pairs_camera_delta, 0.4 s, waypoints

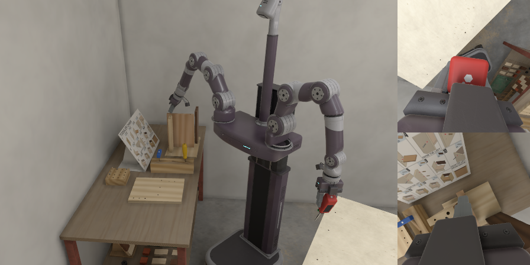R -194 -151 2171, -42 68 60, 38 -47 80, 0. L 545 304 1349, 0 90 45, -100 1 -1, 46. Base. Camera 1908, 0 -89 -45

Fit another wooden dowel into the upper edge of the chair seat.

R: position x=+0 y=-57 z=-29 rotation rx=-0.1 ry=+0.1 rz=-0.2 grip=+1 | L: position x=-1 y=-2 z=+0 rotation rx=-0.1 ry=+0.0 rz=+0.0 grip=-10 | base forward=+0 left=+0 turn_left=+0.0
